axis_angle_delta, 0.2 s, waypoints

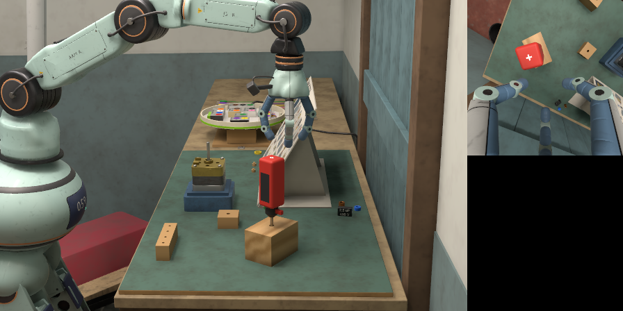R 624 -208 270, -3 -1 -100, -5 100 -1, 62, tips 0 -39 146, 34 20 147, -33 20 146. Base. Camera 614 -1718 693, -7 95 -29, 100 6 -2

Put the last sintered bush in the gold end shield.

position: 1.0 1.2 -0.8; rotation: 0.10 -0.15 -0.98 7.1; thumb: 0.0 0.0 0.0; index: 0.0 0.0 0.0; middle: 0.0 0.0 0.0
